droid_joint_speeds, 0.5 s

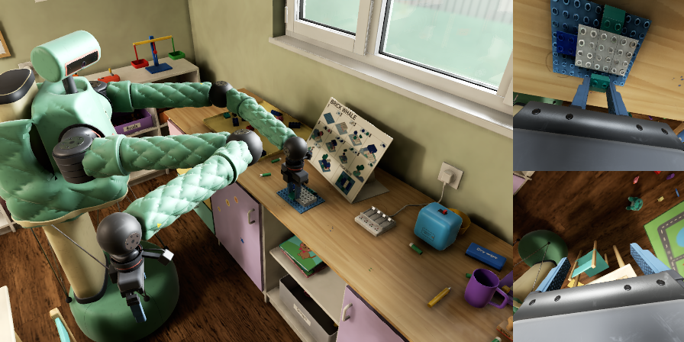R joints 94 13 78 124 80 97 43, 259 -764 958, 0 0 -100, 0 -100 0, 110. L joints 88 -3 -94 69 89 -85 92, 809 -285 778, 0 0 -100, 35 -94 0, 30. Torso joints 507. Camera 420 -1374 1712, 18 79 -58, 97 -24 -3

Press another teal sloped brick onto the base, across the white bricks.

[0.00, 0.00, 0.00, 0.00, 0.00, 0.00, 0.00, 0.00, -0.04, -0.01, -0.02, -0.03, -0.03, 0.03, -0.01, 1.00, 0.000]
